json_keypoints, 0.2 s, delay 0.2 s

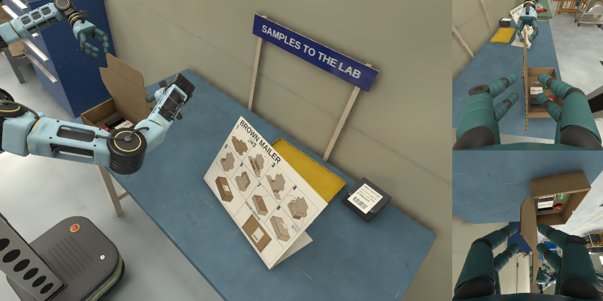R 553 -189 225, 10 69 -71, -99 17 3, 30, tips 19 -23 132, 19 23 131, -19 23 131, -19 -23 131. L 552 136 311, -2 -87 -49, -100 2 1, 30, tips 19 23 131, 19 -23 131, -19 -23 131, -19 23 131. Base. Camera -13 -930 956, 55 40 -73, 63 -77 6
{"right": {"points": [541.0, -272.5, 310.1, 577.7, -193.4, 223.9, 528.3, -184.9, 225.2], "thumb": [18.7, -22.9, 131.6], "index": [18.6, 23.4, 130.9], "middle": [-18.6, 23.1, 131.0], "ring": [-18.6, -23.1, 131.1]}, "left": {"points": [554.1, 240.5, 370.0, 527.1, 136.6, 310.9, 577.1, 135.8, 310.6], "thumb": [19.1, 23.1, 130.8], "index": [18.6, -23.1, 130.8], "middle": [-18.6, -23.1, 131.0], "ring": [-18.6, 23.1, 130.8]}, "base": [0.0, 0.0, 0.000]}

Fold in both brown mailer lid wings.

{"right": {"points": [541.0, -271.8, 310.0, 577.7, -192.8, 223.8, 528.3, -184.2, 225.1], "thumb": [18.7, -22.7, 131.5], "index": [18.6, 23.6, 131.3], "middle": [-18.6, 23.4, 131.1], "ring": [-18.6, -22.7, 131.3]}, "left": {"points": [555.4, 240.1, 365.7, 528.7, 134.1, 310.1, 579.2, 134.3, 308.4], "index": [18.6, -23.4, 130.9], "middle": [-18.6, -23.4, 131.1], "ring": [-18.6, 23.6, 131.0]}, "base": [0.0, 0.1, 0.000]}
